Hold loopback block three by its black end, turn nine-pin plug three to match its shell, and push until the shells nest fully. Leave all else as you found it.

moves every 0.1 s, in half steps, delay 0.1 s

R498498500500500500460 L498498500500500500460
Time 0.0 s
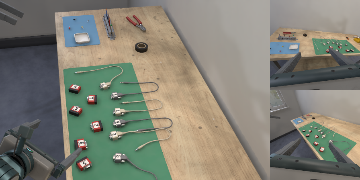C541 R454676398525550583585529456128e380693306 L388673550588547495510469405128e277704578

R497504510498500500460 L508500501500500500460
R496512524496498498460 L526502502500500502460
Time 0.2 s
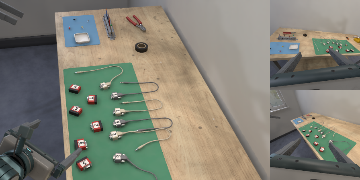C541 R454676398525550583585529456128e380693306 L389673550588547495510469405093e277704578

R494526553494498496500 L554508502502498502460
R494542581489496493460 L584514500504496504460
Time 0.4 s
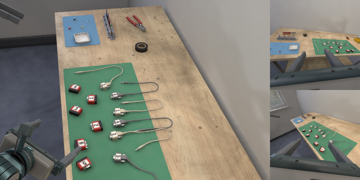C541 R454678401525552582585528456093e381694308 L392673550588547495511470405054e280702579

R492556603485496491460 L601520482504496504500
R491562617483494491500 L605524458504496506500
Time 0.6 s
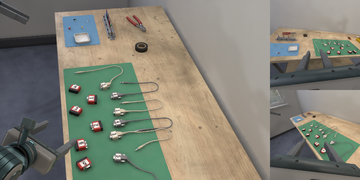C541 R453682410525554580587524456054e383696312 L401675550587549497512471405044e287701580

R489564621483494491500 L597528431504496506500
R489562621483494491500 L585528409504496506500
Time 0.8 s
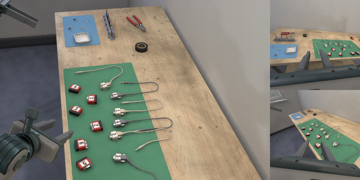C541 R453688420525557578588520457053e387698318 L410678546586551498514472405044e298701579

R489564619483494491500 L574530394506496506500
R489562621483494491500e535528596 L566530385506496506500
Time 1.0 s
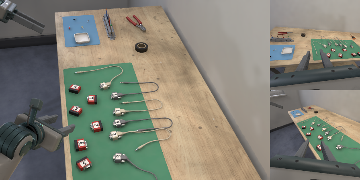C541 R452693430525561575589516457053e390699325 L416681538585552500516474405044e309703575

R487564621483494491500e532528602 L555530380507494508500
R489564621483494491500 L547530376507494508500
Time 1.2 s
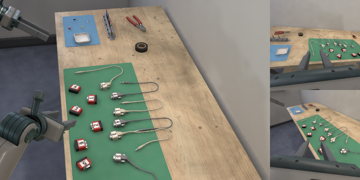C541 R451699440525564573590512458053e392702333 L422683528584554502518476404044e321706569

R489562621483494489500 L541530375505494508500e618510419
R489560617483496489500 L541532375505494508500e610482440
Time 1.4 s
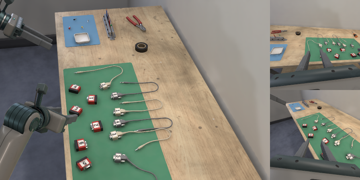C541 R450704450526566570591507460053e394704341 L426686518583556505520478405044e331707561

R490554603485496491500 L549532384507496510500e603452460
R492542581488496495500 L560532393507496510500e600432468
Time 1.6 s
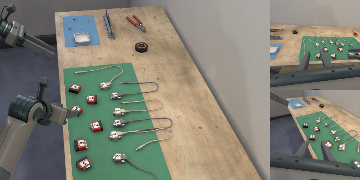C541 R449710460527569567592503460053e396705349 L430689508581558507523480405044e340704558

R494526553492498497500 L562528411505496508500e586430475
L551522432504496506500e567440483
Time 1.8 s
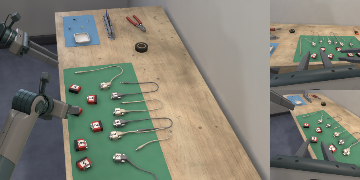C541 R449712465527571565592501461053e397705354 L436692500580560510524483405044e348698555

L533514457e543458489
L516506479
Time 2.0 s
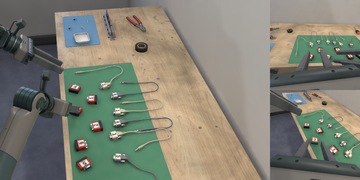C541 R449713466527571565592500461053e397705356 L439694496579561511526485405044e353694554

hold
hold
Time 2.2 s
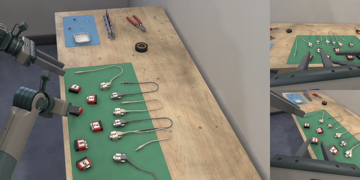C541 R449713466527571565592500461053e397705356 L440694495578561512526485405044e354693554

hold
hold
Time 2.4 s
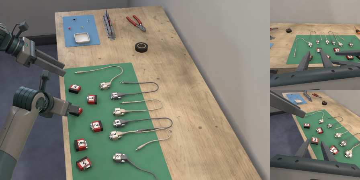C541 R449713466527571565592500461053e397705356 L440694495579561511526484405044e354693554

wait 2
L496496498
R496496498
hold
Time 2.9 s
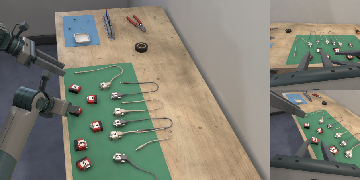C541 R449713466527571565592500461053e397705356 L440694495579561511526484405044e354693554

L498496498
hold
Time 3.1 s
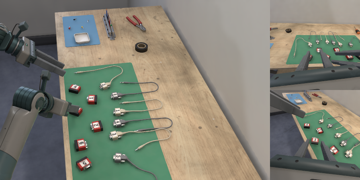C541 R448713466527571565592500461053e397705355 L440694495579561511525484405044e354693554

hold
R498500500
R500508502
R503520508
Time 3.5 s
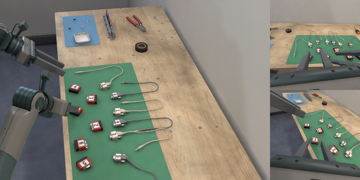C541 R449713466527571565592500461053e397705356 L440694495579561511526484405044e354693554

R507534514
R509544517
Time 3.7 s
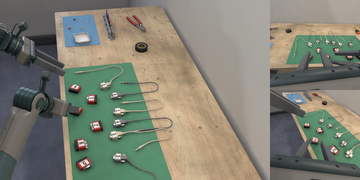C541 R449715467527571565592500461053e396706356 L440694495579561511526484405044e354693554

R509544517502500498500
R507540516
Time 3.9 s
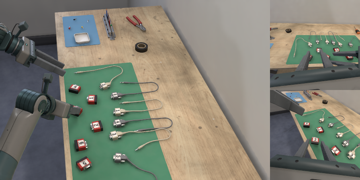C541 R450719469527571565592500461053e395708357 L440694495579561511526484405044e354693554

R505530512
R503522508
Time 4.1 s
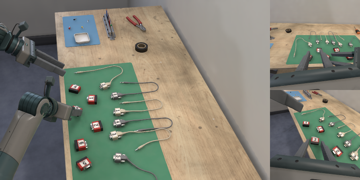C541 R451722470527570565592500462053e394709358 L440694495579561511526484405044e354693554

R500510504500500500500
hold
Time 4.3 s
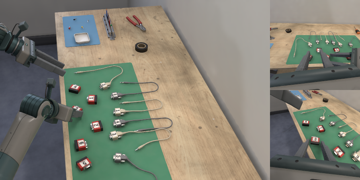C541 R451724471528570565592500461053e394710358 L440694495579561511526484405044e354693554

hold
hold
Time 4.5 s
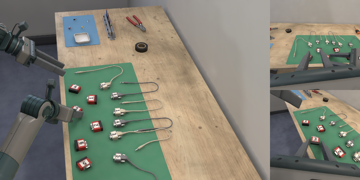C541 R451725471527571565592500462053e394710358 L440694495579561511525484405044e354693554

hold
R498498500500500500460
R498498500500500500460
R500498498500500500460
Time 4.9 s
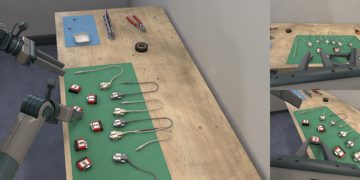C541 R451725471527570565592500461039e394710358 L440694495579561511525484405044e354693554

R498498498500500500490
R498496498500500500490
R498488498500500500490
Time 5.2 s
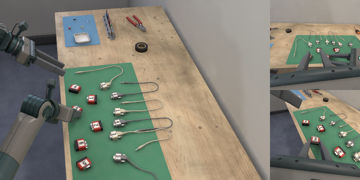C541 R451725471527571565592500462039e394710358 L440694495579561511526484405044e354693554

R500476498
R502462494502504504500
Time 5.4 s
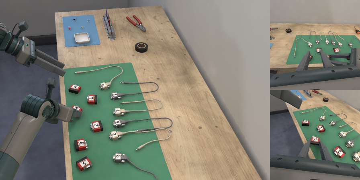C541 R451723471527571565592500462039e395709358 L440694495579561511526484405044e354693554

R505454488505506510500
R510460477511512517500
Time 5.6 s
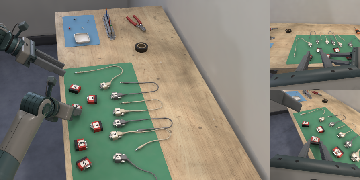C541 R451720470527570566592502460039e396708358 L440694495579561511526484405044e354693554

R518472467516518525500
R523482458520524531500
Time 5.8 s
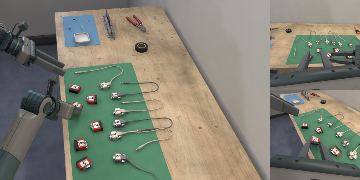C541 R453717468525570567589510456039e396707357 L440694495579561511525484405044e354693554

R527486454521526535500
R526490452521526537500
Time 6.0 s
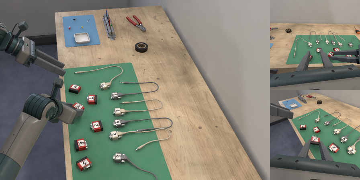C541 R455716464524568569584521451039e395708355 L440694495579561511525484405044e354693554

R526490452521526537500
R525490454523526534500
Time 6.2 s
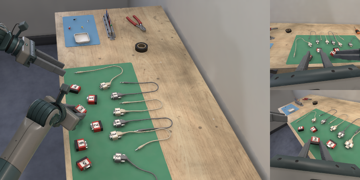C541 R457715460521566572578533446039e394709353 L440694495579561511525484405044e354693554

R527490454523526534500
R526490452523526534500
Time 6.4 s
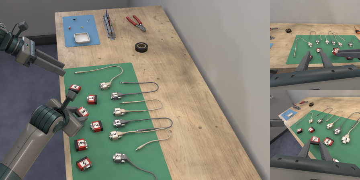C541 R460715457520564574570544443039e393710352 L440694495579561511525484405044e354693554

R526490452521526537500
R526488452521526537500
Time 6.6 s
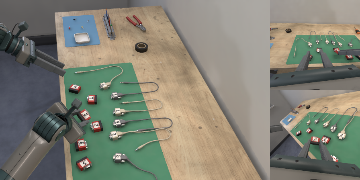C541 R462714452519561577560554441039e392710350 L440694494579561511525484405044e354693554

R527488454521526535500e489510493 L500498498
R527490454523526534500 L509502487e512486497
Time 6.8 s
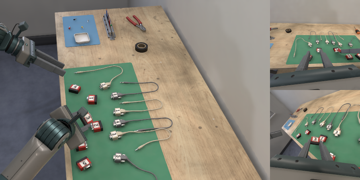C541 R465713449519559579549564441039e391711349 L440694494579561511526484405044e354693554

R527490454523526534500 L522508472502498502500e529468490
R528490452523526536500 L542516449502498504500e552444476
